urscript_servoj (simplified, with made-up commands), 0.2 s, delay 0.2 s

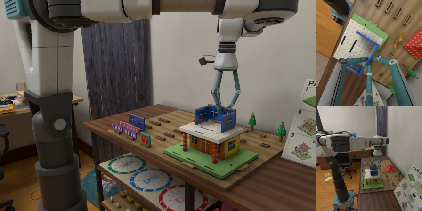R joints 89 48 -97 89 -88 84 -140, 532 -211 169, -6 2 -100, 100 1 -6, 2, tips 0 -11 200, 5 3 199, -5 3 199. Torso joints 448. Base. Camera -213 -733 432, 63 74 -26, 75 -65 -4
servoj([1.5509, 0.8402, -1.6862, 1.5504, -1.5357, 1.4732, -2.4457])
rq_move(251)
set_thumb([0.000, -0.011, 0.200])
set_index([0.005, 0.003, 0.199])
set_middle([-0.005, 0.003, 0.199])
set_torso([0.448])
set_base([0.000, 0.000, 0.0000])

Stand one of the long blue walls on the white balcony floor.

servoj([1.5399, 0.8385, -1.6891, 1.5451, -1.5420, 1.4623, -2.4492])
rq_move(250)
set_thumb([0.000, -0.012, 0.200])
set_index([0.006, 0.004, 0.199])
set_middle([-0.007, 0.004, 0.199])
